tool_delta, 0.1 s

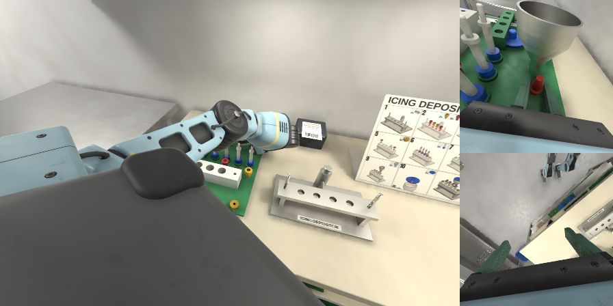R 424 104 -125, 0 100 0, -67 0 75, 110. L 47 505 601, -77 50 40, 46 0 89, 25. Base. Head 48 43. Camera 1408, 0 68 74, 100 0 0

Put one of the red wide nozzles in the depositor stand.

L501501493500500500489 B500500500 E500500
